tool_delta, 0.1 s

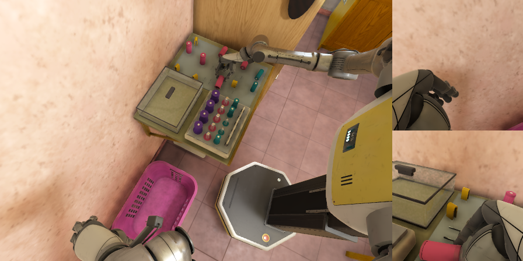R 158 898 652, -22 89 -40, -90 -2 44, 13, tips 15 30 134, 16 70 135, 7 47 73, -11 43 65. L -179 570 -38, 0 100 0, 94 0 -35, 104, tips 9 10 133, 25 -112 135, 6 -113 135, -11 -113 131. Base. Camera 950, 3 93 37, 100 -3 0

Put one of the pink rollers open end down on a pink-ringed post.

R525499468498486492487t501513497i502487496m500500497r500501497 L500500500500500500500 B500500500
